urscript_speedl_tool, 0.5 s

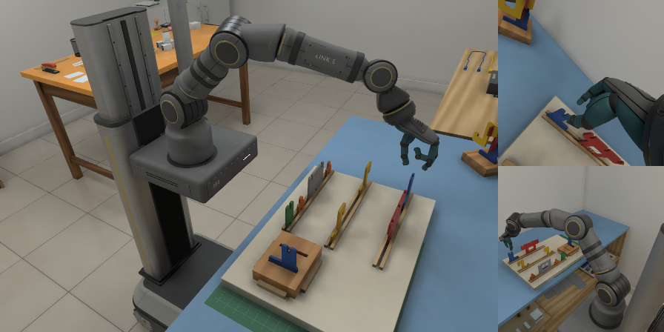R 346 457 653, 0 100 0, 84 0 -54, 15, tips 13 20 105, 13 59 105, 6 37 62. Base. Camera 586, -3 56 83, 100 5 0

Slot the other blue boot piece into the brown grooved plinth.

speedl(in_tool([-0.001, 0.001, 0.094, 0.00, 0.00, 0.00]), a=5)
rq_move(255)
set_thumb([0.000, 0.022, 0.000])
set_index([0.002, -0.022, 0.000])
set_middle([0.000, 0.000, 0.000])
set_base([0.000, 0.000, 0.000])
